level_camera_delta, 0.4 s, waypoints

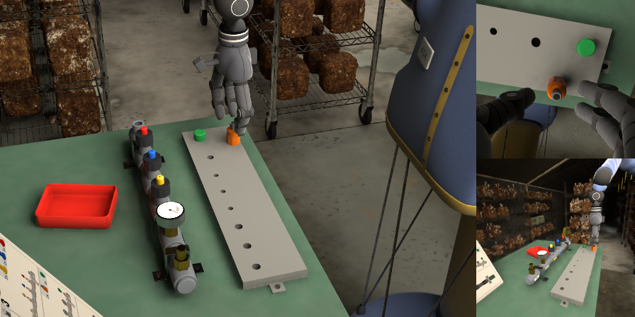R -4 798 1278, 0 100 -1, -38 1 93, 51, tips 0 -37 177, 15 36 179, -15 36 178. Camera 862, 0 58 82, 100 -1 0

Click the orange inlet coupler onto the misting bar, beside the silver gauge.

R500528500500500501500t500501500i500500500m500500500
